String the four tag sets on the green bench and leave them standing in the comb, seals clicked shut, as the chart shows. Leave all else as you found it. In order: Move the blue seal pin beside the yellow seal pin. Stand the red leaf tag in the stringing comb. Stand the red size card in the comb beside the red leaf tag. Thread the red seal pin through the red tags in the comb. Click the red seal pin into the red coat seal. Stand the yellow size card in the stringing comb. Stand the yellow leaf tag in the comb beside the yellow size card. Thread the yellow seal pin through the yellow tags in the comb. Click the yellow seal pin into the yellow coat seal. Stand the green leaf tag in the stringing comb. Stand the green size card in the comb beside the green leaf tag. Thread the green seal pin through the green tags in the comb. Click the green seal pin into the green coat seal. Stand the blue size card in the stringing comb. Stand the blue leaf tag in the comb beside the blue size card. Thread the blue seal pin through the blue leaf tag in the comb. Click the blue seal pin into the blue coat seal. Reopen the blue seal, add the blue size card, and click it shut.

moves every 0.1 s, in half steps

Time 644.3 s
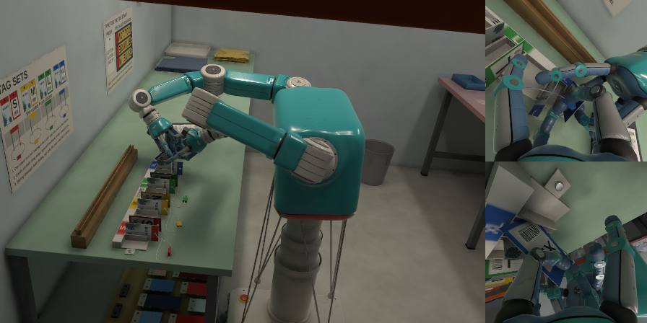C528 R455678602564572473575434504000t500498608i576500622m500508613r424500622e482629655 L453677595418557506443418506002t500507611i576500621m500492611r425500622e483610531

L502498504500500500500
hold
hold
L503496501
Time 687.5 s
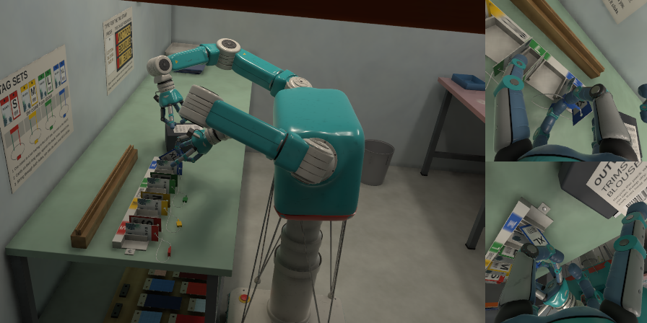C528 R456660622531593479595468500013t500487611i596500609m500513611r405500610e495608680 L459674585420560505440420505002t500507611i576500621m500492611r425500622e482606523

R536468591505502542500 L525490487501490471500
R537468593505502542500 L525492492500490470500
R537470593505504543500 L521496493501492471500
R536470589505504542500 L513496495502494480500
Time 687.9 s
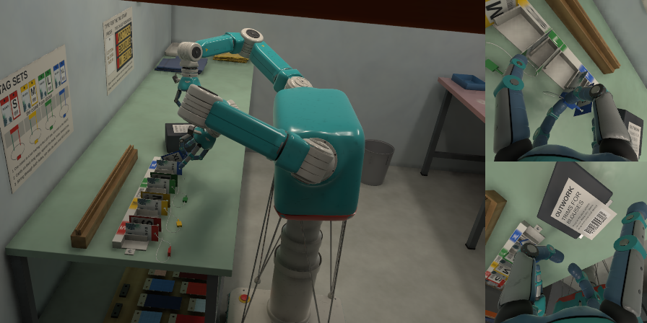C528 R463654643498598481600502496013t500487611i596500609m500513611r405500610e517602702 L464673583435576500424435499002t500507611i576500621m500492611r425500622e481604519

R530474572503502533500 L507496497
R522482552504500524500
R512490528503500512500 L502498499499500498500
hold
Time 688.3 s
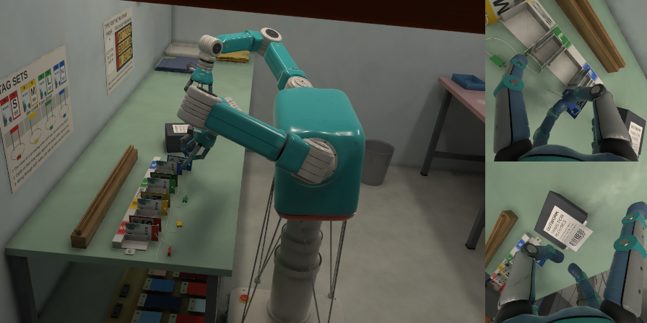C528 R467650655479596484598521496013t500487611i596500609m500513611r405500610e533603710 L466673583439579500421439498002t500507611i576500621m500492611r425500622e481604518

hold
hold
R502498499
hold
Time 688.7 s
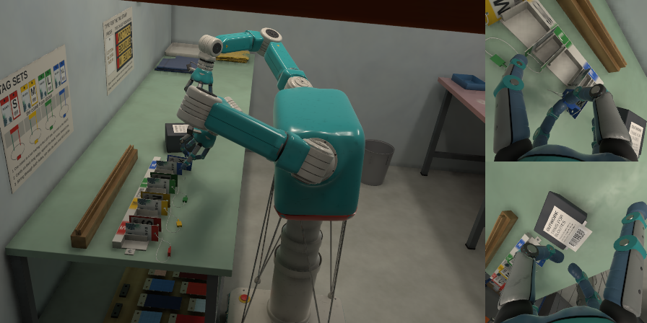C528 R467650655479596484598521496013t500487611i596500609m500513611r405500610e533603710 L465673583439579500421439498002t500507611i576500621m500492611r425500622e481605518

hold
hold
hold
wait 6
Lt500488490m500518483
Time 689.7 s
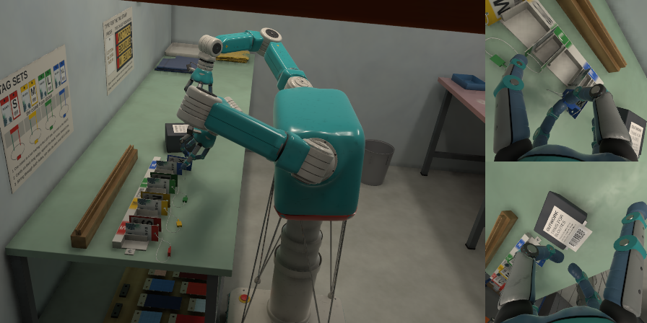C528 R467650655479596484598521496013t500487611i596500609m500513611r405500610e533603710 L465673583439579500421439498002t500507611i576500621m500492611r425500622e481605518

R500500489498500496500t500501500m500499500 L500498500501500502500
R497506462497500484500 L503498501501502508500
R491514432498500470500e424490458 L504500500503506512500
R486522406498502460500e396492433 L504502500504508516500
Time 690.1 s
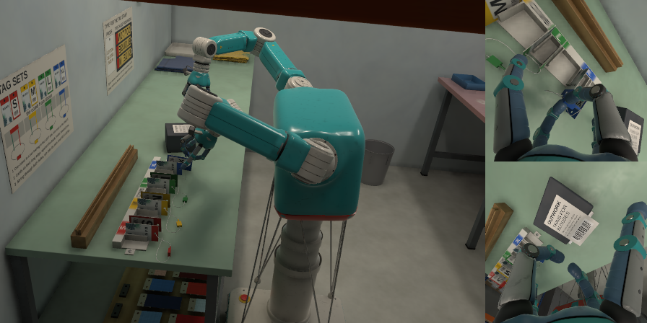C528 R466652649488598483599512496012t500487611i596500609m500513611r405500610e523602705 L466673583436577501423436499002t500507611i576500621m500492611r425500622e481604518

R486526389496502454500e384504416 L504502500503508518500
R489528385495500452500e389516406 L506504500504508520500
R489528385494500450500 L507504501504510520500
R489528385496502450500 L506502500504510520500
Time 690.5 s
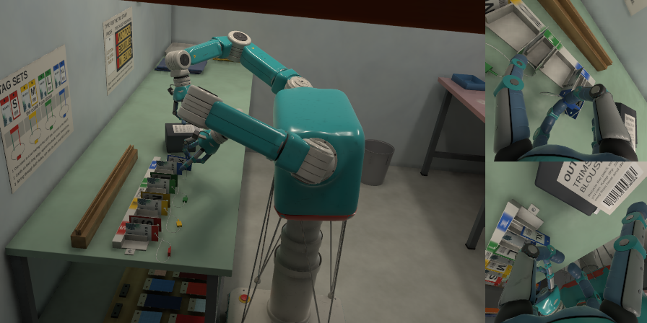C528 R464658625522595480597476495012t500487611i596500609m500513611r405500610e499605685 L466675583426567508433426501002t500507611i576500621m500492611r425500622e481605520

R486528384497502451500 L504500500505508517500
R489530385495500452500 L504502500504506514500
R493530396495500458500 L504500500502504510500
R506528428497500473500
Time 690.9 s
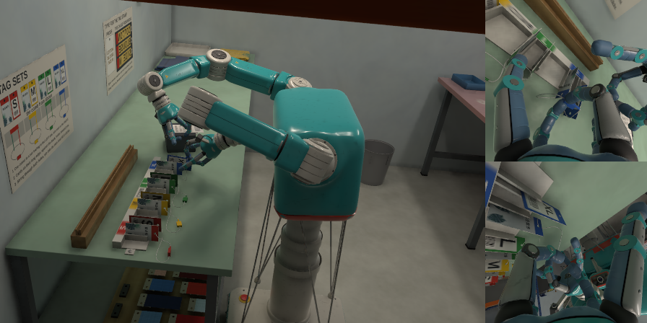C528 R462665597559577477579439496012t500487611i596500609m500513611r405500610e484618658 L467675583419557514443418503002t500507611i576500621m500492611r425500622e481606522

R519526457497502488500
R522524475
R522522484500500500500 L500498500
R518518490
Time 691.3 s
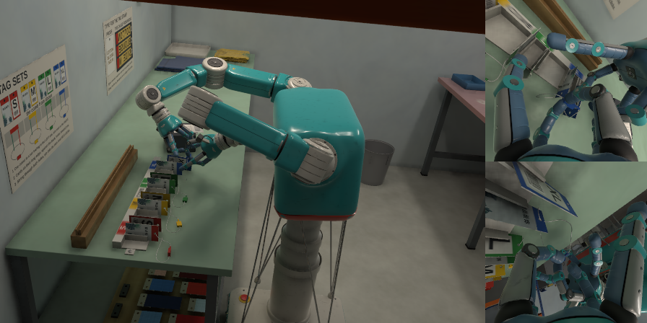C528 R466671590563574476575434496012t500487611i596500609m500513611r405500610e482622654 L467675583419557514443418503002t500507611i576500621m500492611r425500622e481606522

R513512495
R510508498
R508504499
hold
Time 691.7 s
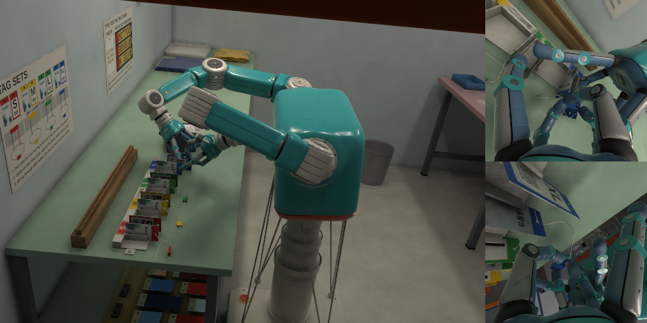C528 R468674590563574476575434497012t500487611i596500609m500513611r405500610e482623655 L467675583419557514443418503002t500507611i576500621m500492611r425500622e481606522

hold
hold
R502500499
R506502498
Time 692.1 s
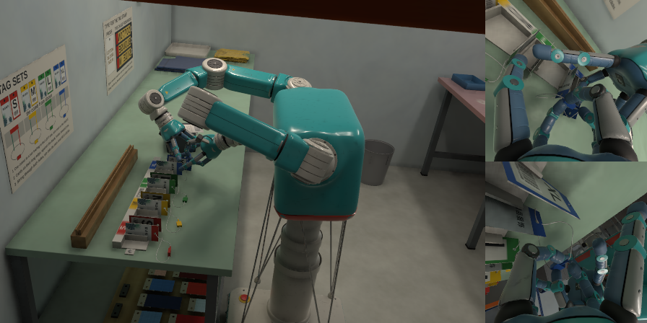C528 R468674590563574476575434496012t500487611i596500609m500513611r405500610e482623655 L467675583419557514443418503002t500507611i576500621m500492611r425500622e481606522

R507502497
R506500498
hold
hold
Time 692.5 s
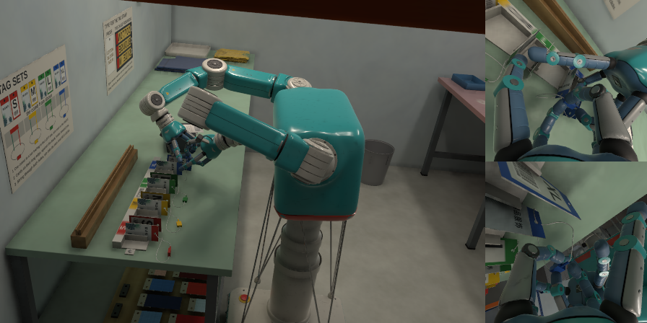C528 R469675589563574476575434496012t500487611i596500609m500513611r405500610e482623655 L467675583419557514443418503002t500507611i576500621m500492611r425500622e481606522

R502498499t500504500m500496500
Rt500505500m500495500
Rt500505500m500495500
Rt500505500m500495500
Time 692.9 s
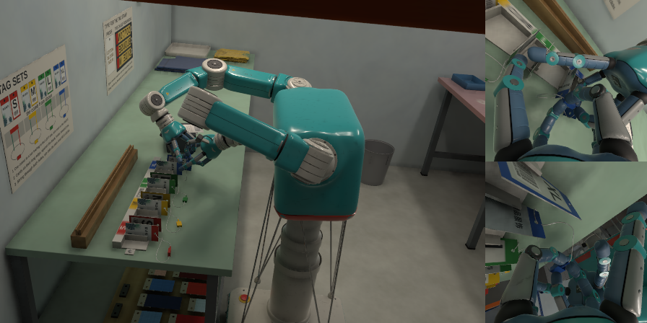C528 R469675589563574476575434496005t500491611i596500609m500509611r405500610e482624655 L467675583419557514443418503002t500507611i576500621m500492611r425500622e481606522

Rt500505500m500495500
Rt500501499m500498498r499500499
Rt500502497i498500501m500494495r501500500
Rt500504495i495500504m500492492r504500503
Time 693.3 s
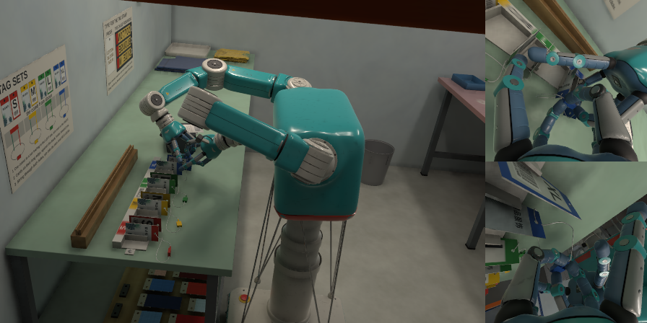C528 R469675589563574476575434496001t500494612i596500609m500508612r405500610e482624655 L467675583419557514443418503002t500507611i576500621m500492611r425500622e481606522

Rt500504496i495500504m500493494r506500504
Rt500505497i495500504m500493495r505500504
Ri495500504m500493495r503500502
Ri495500504
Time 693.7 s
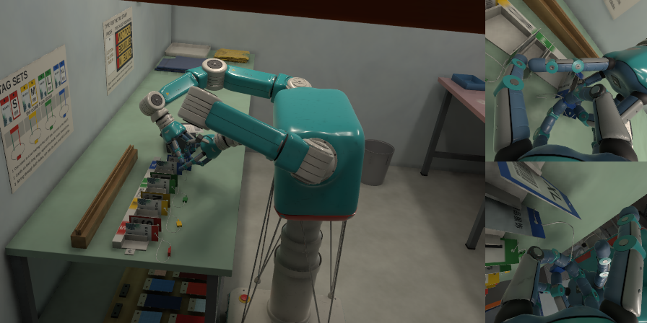C528 R469675589563574476575434496000t500494610i590500614m500507610r414500617e482624655 L467675583419557514443418503002t500508611i576500621m500492611r425500622e481606522

Ri494500504r501500500
Ri494500504r502500501
Ri495500503r504500502
Ri495500503r505500503
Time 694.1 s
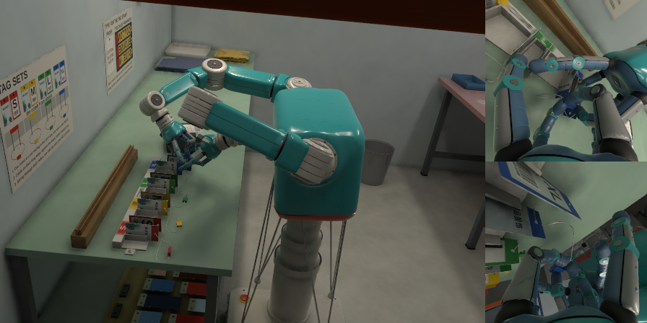C528 R469675589563574476575434496000t500494611i584500618m500507610r416500618e482624655 L467675583419557514443418503002t500508611i576500621m500492611r425500622e481606522

hold
Ri497500502r504500502
Rt500507494i499500500m500488491r502500501
Rt500510491m500484486
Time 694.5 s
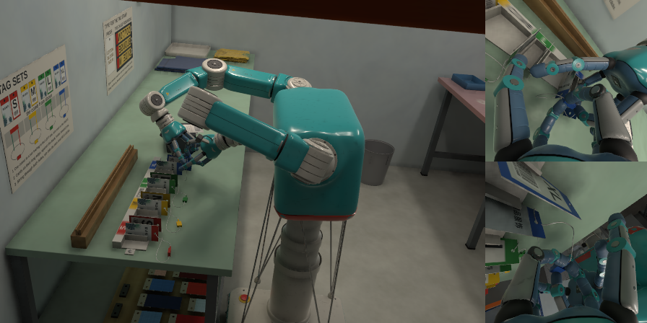C528 R469675589563574476575434496000t500494611i580500620m500507610r421500621e482624655 L467675583419557514443418503002t500508611i576500621m500492611r425500622e481606522

Rm500483486r501500500
Ri498500501r502500501
Rt500510492i496500502
Rr502500501
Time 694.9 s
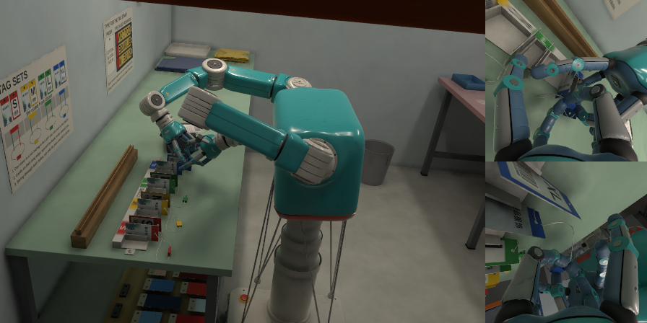C528 R469675589563574476575434496000t500495610i578500621m500506610r423500621e482624655 L467675583419557514443418503002t500508611i576500621m500492611r425500622e481606522

hold
R501496502
R502496504 L504498498
R502496506 L503498497
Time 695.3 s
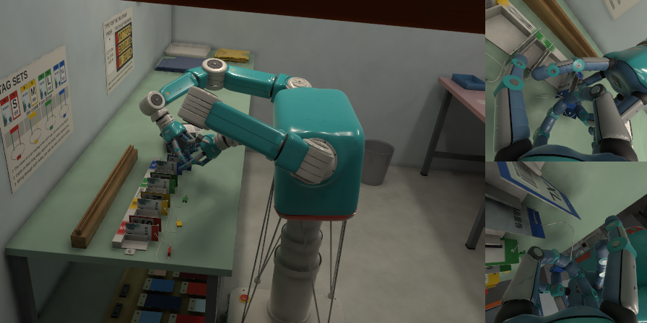C528 R469675589563574476575434497000t500495610i576500622m500506610r424500622e482623655 L467675583419557515443418503002t500508611i576500621m500492611r425500622e481606522

L502498495
R500498506 L501498493
R501498508 L501498493
L501498493
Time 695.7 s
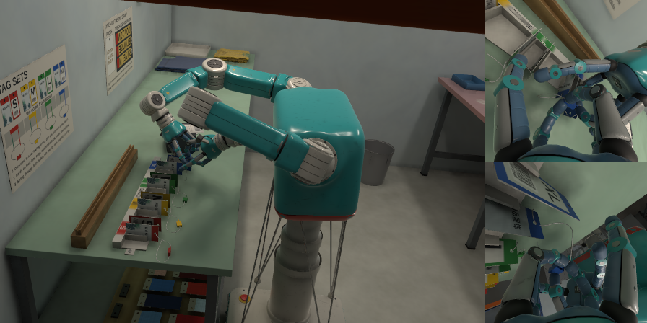C528 R469675590563574476575434497000t500495610i576500622m500506610r424500622e482623656 L467675583419557515443418503002t500508611i576500621m500492611r425500622e481606521

R499498509 L501498491
R499498509
R501496508 L501498493
Le503492501
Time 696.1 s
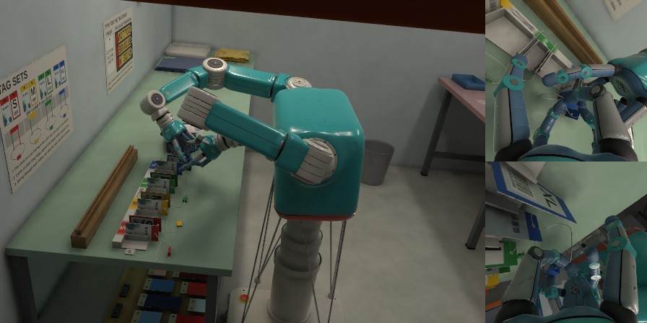C528 R469675591563574476575434496000t500495610i576500622m500506610r424500622e483623657 L467675582419557514443418503002t500508611i576500621m500492611r425500622e481606520

R503498501
hold
hold
R502496499
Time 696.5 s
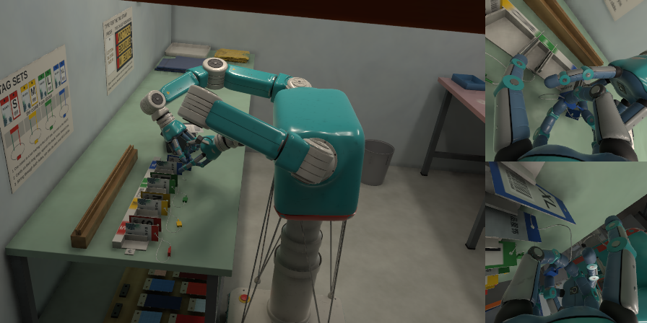C528 R469675592563574476575434496000t500495610i576500622m500506610r424500622e483623657 L467675581419557514443418503002t500508611i576500621m500492611r425500622e481605521

hold
hold
hold
Rt500509493m500486489r501500500
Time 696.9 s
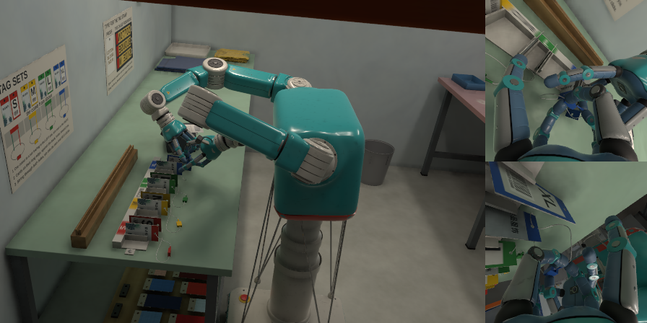C528 R469675591563574476575434496000t500495610i576500622m500506610r424500622e483623657 L467675581419557514443418503002t500508611i576500621m500492611r425500622e481605521

Rt500508494m500487490
Rm500488491
Rt500507494
Rt500507495m500489492
hold
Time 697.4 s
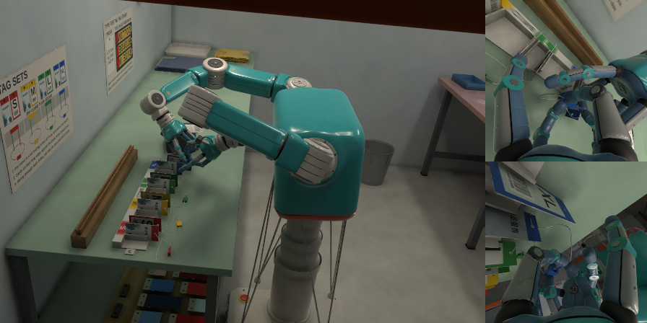C528 R469675591563574476575434496000t500495610i576500622m500506610r425500622e483623657 L467675581419557514443418503002t500508611i576500621m500492611r425500622e481605521

hold
Le492518492
Le487532486
Le487536484
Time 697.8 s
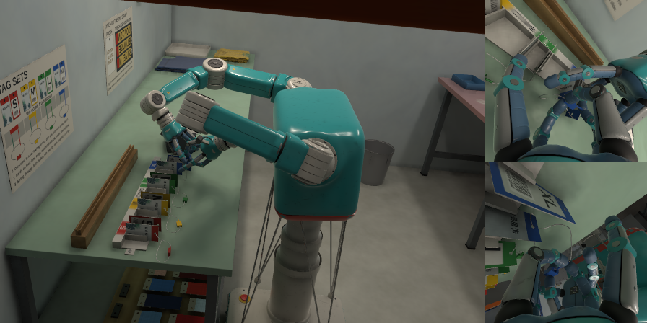C528 R469675591563574476575434496000t500494611i576500622m500506610r425500622e483623657 L467675581419557514443418503002t500508611i576500621m500492611r425500622e480608519

L506496500e488532488
L514496498e495516498
R509502505502500506500 L523500497e499506509
R515506511504498514500m500490492 L528502495e500504511
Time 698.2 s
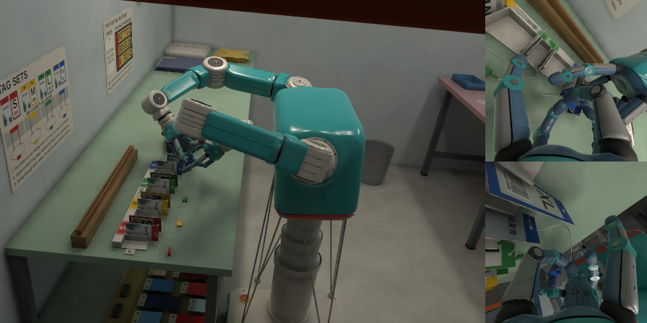C528 R470675592561576477577437496000t500494611i576500622m500506610r425500622e483622658 L470675581419557514443418503002t500508611i576500621m500492611r425500622e479613519

R522508517505496522500 L530504494499498498500e501506513
R529514522508496525500 L530510494497498497500e503508516
R525516528509498527500e517462534 L526518494495496493500
R518516533510496528500e518462533 L523526493495494489500
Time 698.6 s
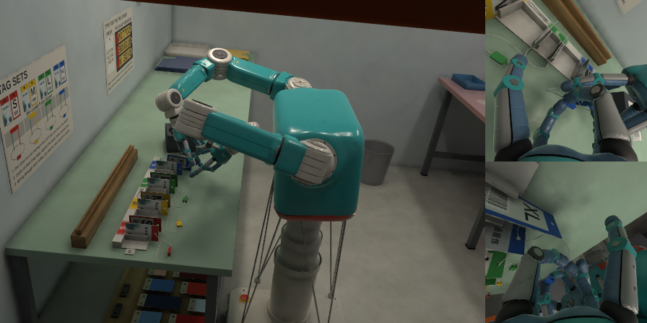C528 R474679597546587483588453495000t500494611i576500622m500506610r425500622e486616666 L476679580421561511439421504002t500508611i576500621m500492611r421500620e479614522

R513516536510496528500e518470532 L519530490495492487500
R509522537509496527500 L518534490494492485500
R501520534507496527500 L515528494495492487500e494532500
R499520529506496526500 L513518495496494491500e495532498
